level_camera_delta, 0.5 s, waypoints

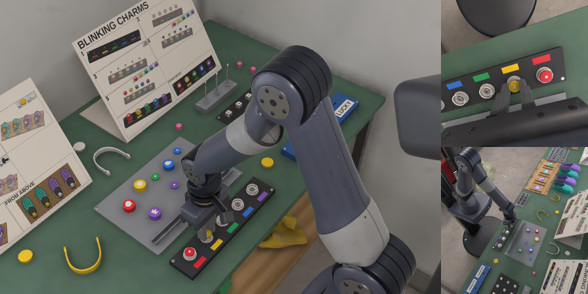R -32 1034 747, 1 100 -1, -62 0 -78, 20. Base. Camera 1874, 0 71 70, 100 0 0

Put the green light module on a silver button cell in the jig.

R500502500500500500515 B500500500
